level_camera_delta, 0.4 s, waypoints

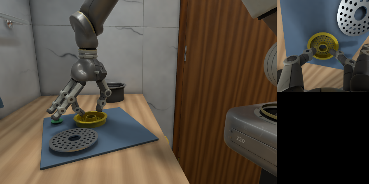R -169 201 596, -3 100 4, -78 1 -62, 42, tips 0 -34 176, 30 123 159, 0 32 178, -30 122 160. Base. Camera 262, 0 23 97, 100 0 0

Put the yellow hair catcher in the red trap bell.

R500514500500500500499t500499500i500503497m500500500r500504496 B500500500
